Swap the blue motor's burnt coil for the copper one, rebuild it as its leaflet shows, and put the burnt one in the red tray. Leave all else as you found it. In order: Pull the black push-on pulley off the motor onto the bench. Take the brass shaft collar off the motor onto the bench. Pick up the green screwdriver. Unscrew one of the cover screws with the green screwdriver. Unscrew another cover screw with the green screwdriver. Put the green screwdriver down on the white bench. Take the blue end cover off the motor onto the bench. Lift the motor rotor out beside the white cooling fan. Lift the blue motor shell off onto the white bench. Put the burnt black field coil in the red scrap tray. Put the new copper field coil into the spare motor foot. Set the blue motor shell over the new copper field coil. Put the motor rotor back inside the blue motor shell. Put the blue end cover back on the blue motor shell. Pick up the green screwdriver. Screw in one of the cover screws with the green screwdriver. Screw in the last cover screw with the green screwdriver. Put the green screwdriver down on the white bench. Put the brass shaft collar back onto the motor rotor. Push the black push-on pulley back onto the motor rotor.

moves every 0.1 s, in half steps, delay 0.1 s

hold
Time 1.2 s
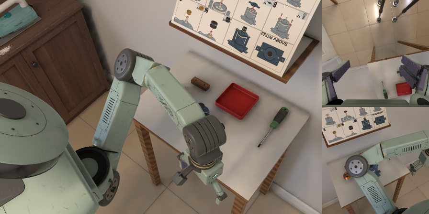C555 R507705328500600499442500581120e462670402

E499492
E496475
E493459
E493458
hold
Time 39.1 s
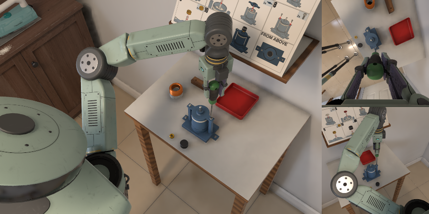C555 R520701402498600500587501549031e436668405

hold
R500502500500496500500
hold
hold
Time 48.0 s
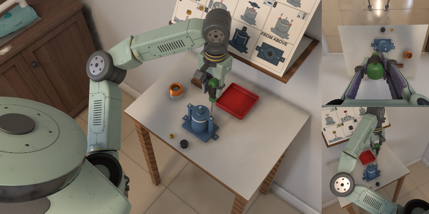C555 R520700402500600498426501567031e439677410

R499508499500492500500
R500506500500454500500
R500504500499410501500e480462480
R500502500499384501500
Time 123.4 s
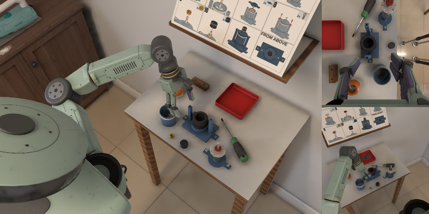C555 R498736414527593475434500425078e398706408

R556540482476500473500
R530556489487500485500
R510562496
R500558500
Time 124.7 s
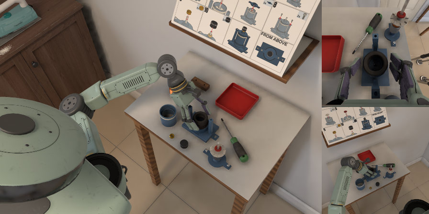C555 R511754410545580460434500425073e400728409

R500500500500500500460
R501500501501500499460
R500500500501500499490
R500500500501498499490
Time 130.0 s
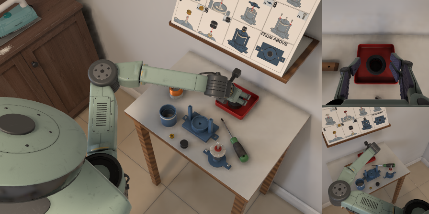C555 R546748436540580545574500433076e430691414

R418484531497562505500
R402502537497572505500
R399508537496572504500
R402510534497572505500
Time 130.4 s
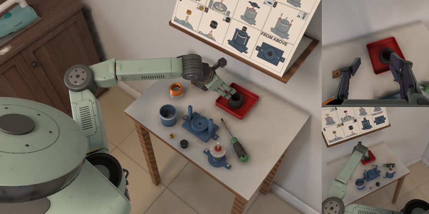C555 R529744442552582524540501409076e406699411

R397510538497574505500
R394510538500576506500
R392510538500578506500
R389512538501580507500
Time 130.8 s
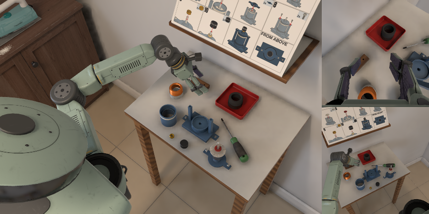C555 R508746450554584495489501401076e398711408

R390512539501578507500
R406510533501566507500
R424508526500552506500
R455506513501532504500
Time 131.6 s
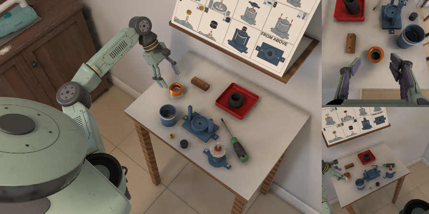C555 R483748458538586467434500425076e402713411

R504514496
R512528489
R516542485
R519546483
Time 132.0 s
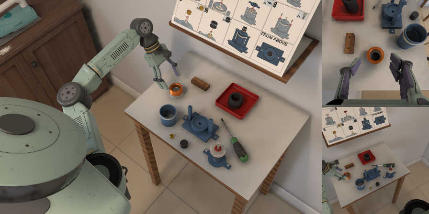C555 R484752457538586467434500425076e402716410

R519544483
R516540485
R510526491
R504510496
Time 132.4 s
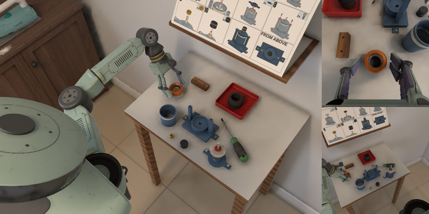C555 R488761454538586467434500425076e402720410

hold
hold
R500500500500500500460
R500500500500500500460
R500500500500500500460
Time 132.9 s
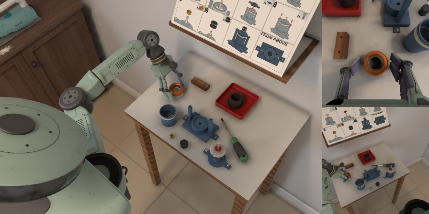C555 R488761453538586467434500425075e402720410

R500500500500500500460
R500500500500500500460
R500500500500500500490
R500500500500500500490
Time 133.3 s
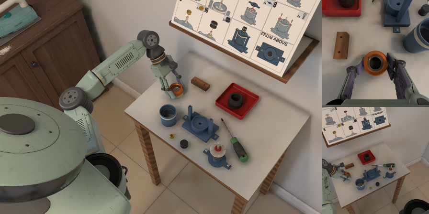C555 R488761453538586467434500425058e402720410

R500500500500500500490
R500496500
R500486500
R500474500
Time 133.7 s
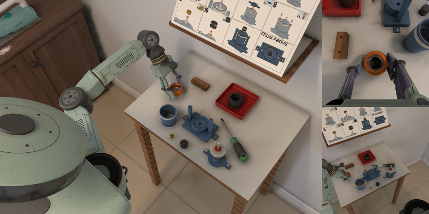C555 R488761453538586467434500425057e402720410

R500464500
R500466500
R500478500
hold
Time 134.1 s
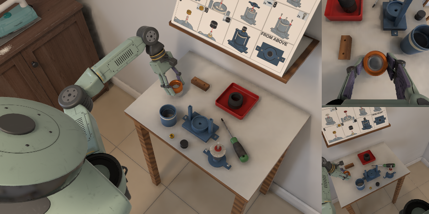C555 R488756453538587467434500425057e402717410

hold
R510480481
R521460460
R532442439
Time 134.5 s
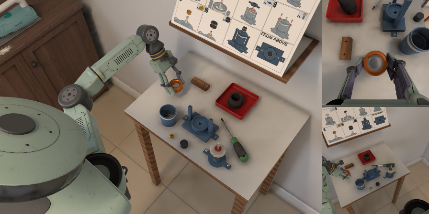C555 R490753451538586467434500425057e401715410

R537432427
R537428421
R540428416
R543440413
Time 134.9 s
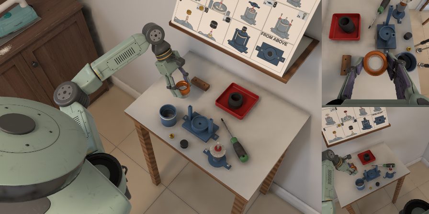C555 R497739435537587467434500425057e401709410

R546454410
R548468406
R543486416
R532516437
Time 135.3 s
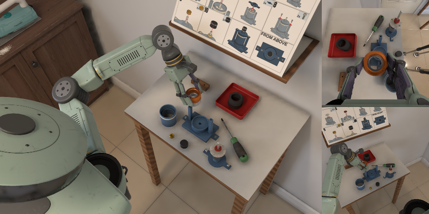C555 R507731417537587467434500425057e403704410

R517544466
R506564489
R501566499
R499560501
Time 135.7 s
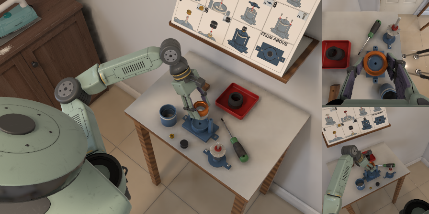C555 R511739410537587467434500425057e403708410

R499550501
R499530501
hold
hold
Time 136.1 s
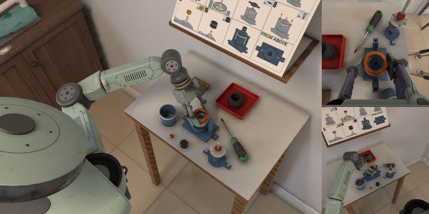C555 R511749410538586467434500425057e401714410

hold
hold
R499506499
R499514499
R499518499
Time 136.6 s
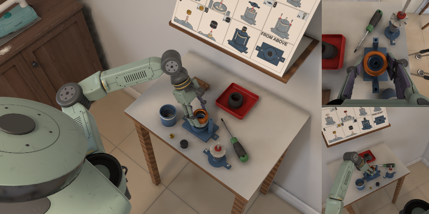C555 R511750410538587467434500425057e401714410

R499516501
hold
R500502500
R500498500
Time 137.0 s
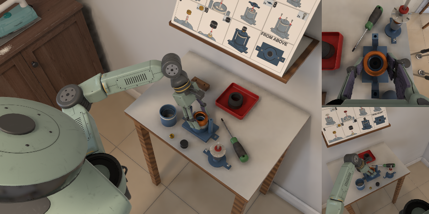C555 R510753410538586467434500425057e401716410

hold
R500500500500500500515
R500500500500500500512
hold
hold
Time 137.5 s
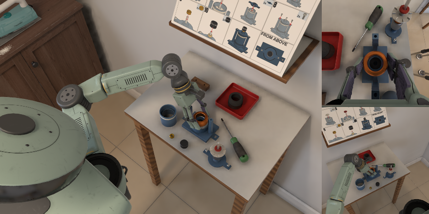C555 R511753410538587467434500425062e401716410

hold
hold
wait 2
R500478500500500500512
R500454500
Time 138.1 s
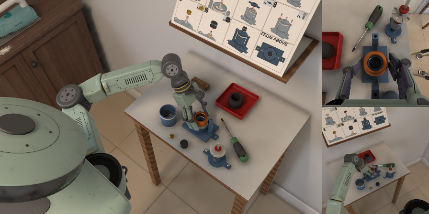C555 R511753410538587467434500425070e401716410

R496432501
R487424504503500503500
R464440511512500513500e492436491
R441462521521500524500e481424482
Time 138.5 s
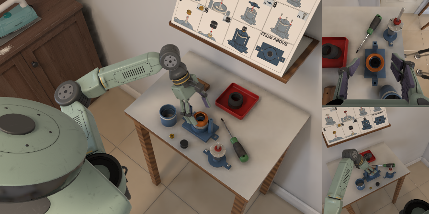C555 R509741410537587468434500425082e401710410

R421486528528500531500
R412504531531500534500
R413526529529500533500
R422544527524500530500
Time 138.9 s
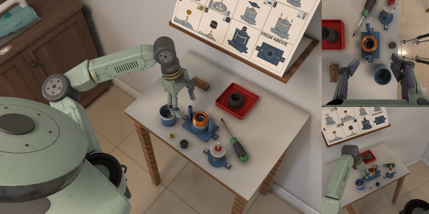C555 R494737416518597485434500425082e397695405

R438546521519500524500
R458532516515500516500
R478516509508500509500
R491506502
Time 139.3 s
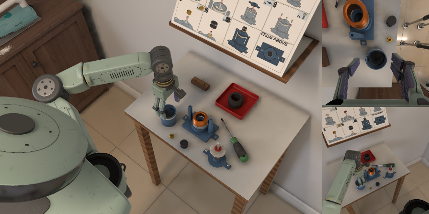C555 R481745420502600499434500425082e392691401

hold
hold
R503520500
R503540500
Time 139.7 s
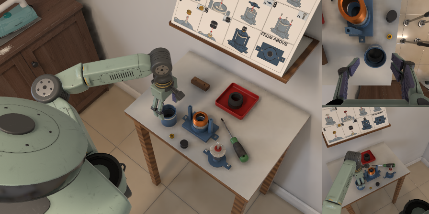C555 R480746420500600500434500425082e392692401

R500548500
R500540500
R500524500
hold
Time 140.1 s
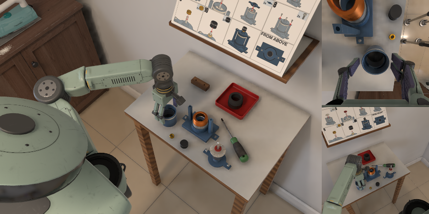C555 R480755420500600500434500425082e392696402

hold
hold
R500500500501500501460
R500500500501500501460
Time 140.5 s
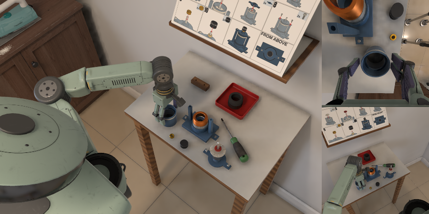C555 R480755420500600500434500425080e392695402

R500500500500500500460
R499500499500500500460
R500500500500500500460
R500500500500500500490
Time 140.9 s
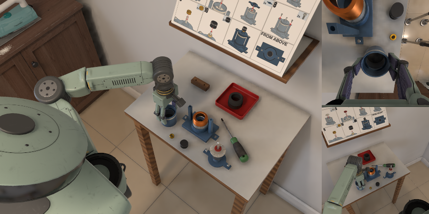C555 R480755420500600500434500425065e392695402

R500500500500500500490
R500500500500500500490
R500494500
R500482500
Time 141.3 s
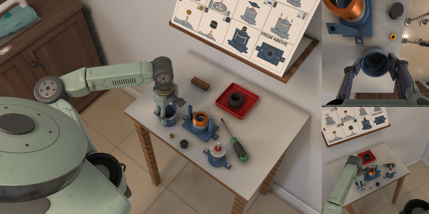C555 R480755420500600500434500425065e392695402

R500472500
R500468500
R500474500
R500486500
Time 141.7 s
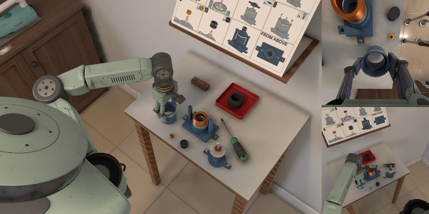C555 R480750420500600500434500425065e392693402

R500496500
hold
hold
R510474496
R520446493
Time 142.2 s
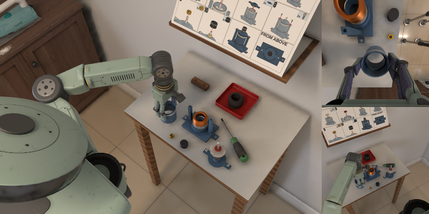C555 R481747420500600500434500425065e393691402

R535420488
R545408484
R564412478
R578430470
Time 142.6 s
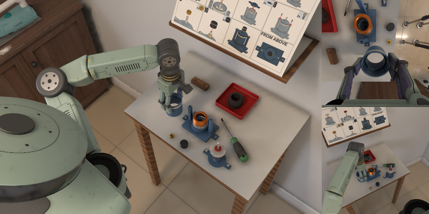C555 R490730417500600500434500425065e402682403

R591456467
R591480467
R576508474
R551534482e545534527
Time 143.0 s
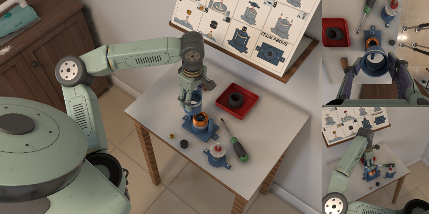C555 R506724411499600500434499425065e416677406

R522550491e518552527
R506550497
R500532500
hold
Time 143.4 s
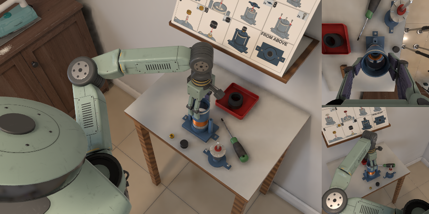C555 R511733409499600500434500425065e422684411

hold
hold
hold
R501508501
R501518501
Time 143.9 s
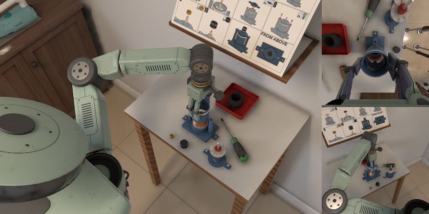C555 R511734409500600500434500425065e422685411

R501528501
R500532500
R500536500
R500536500
